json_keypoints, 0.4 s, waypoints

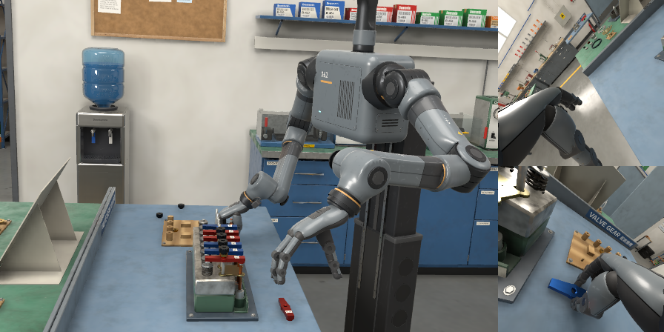R 315 -293 18, 0 0 -100, 80 -60 0, 8, tips 16 28 124, 25 62 125, 6 44 75, -13 40 66. L 542 540 269, 5 16 -99, -96 26 -1, 96, tips 17 13 122, 29 -106 123, 6 -107 125, -18 -107 121. Base. Camera 1129 1417 719, -44 -87 -23, -89 45 5
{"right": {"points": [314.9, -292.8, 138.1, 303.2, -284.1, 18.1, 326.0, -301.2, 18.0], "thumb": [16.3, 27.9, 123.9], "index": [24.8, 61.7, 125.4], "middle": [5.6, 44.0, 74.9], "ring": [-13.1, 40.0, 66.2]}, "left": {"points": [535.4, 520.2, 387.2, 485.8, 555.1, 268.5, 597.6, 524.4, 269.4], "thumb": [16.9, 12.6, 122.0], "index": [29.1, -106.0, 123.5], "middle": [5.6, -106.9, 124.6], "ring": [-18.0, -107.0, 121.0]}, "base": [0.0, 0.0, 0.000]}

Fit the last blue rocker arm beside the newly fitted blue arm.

{"right": {"points": [314.9, -292.8, 143.9, 306.5, -286.6, 23.9, 322.5, -298.6, 23.8], "thumb": [17.4, 36.0, 121.9], "index": [24.8, 54.6, 123.2], "middle": [5.6, 44.1, 69.8], "ring": [-13.1, 40.1, 61.5]}, "left": {"points": [535.6, 520.2, 387.1, 485.9, 555.0, 268.5, 597.8, 524.3, 269.2]}}
